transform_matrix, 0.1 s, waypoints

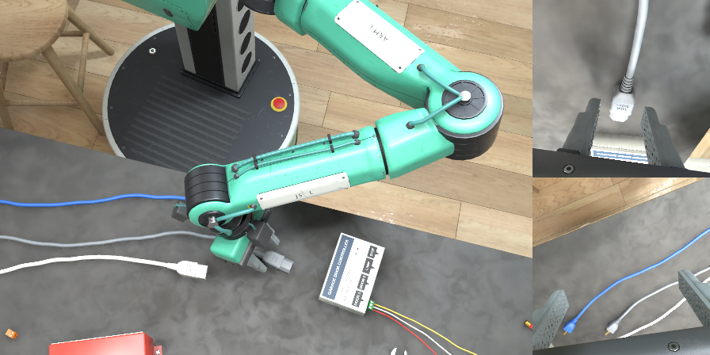R 492 -100 231, 0 0 -100, 0 100 0, 110. L 460 423 44, -1 42 -91, -100 -1 0, 41. Camera 700 534 1086, -33 -15 -93, -43 90 0
right matrix: -1.000 0.000 -0.003 0.492 0.000 1.000 -0.001 -0.100 0.003 -0.001 -1.000 0.231; gripper: 0.110
left matrix: 0.009 -1.000 -0.008 0.460 -0.906 -0.011 0.424 0.423 -0.424 0.003 -0.906 0.044; gripper: 0.041

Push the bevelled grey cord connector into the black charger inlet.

right matrix: -1.000 0.000 -0.002 0.492 0.000 1.000 -0.001 -0.100 0.002 -0.001 -1.000 0.232
left matrix: 0.005 -1.000 0.001 0.461 -0.907 -0.004 0.421 0.429 -0.421 -0.003 -0.907 0.031
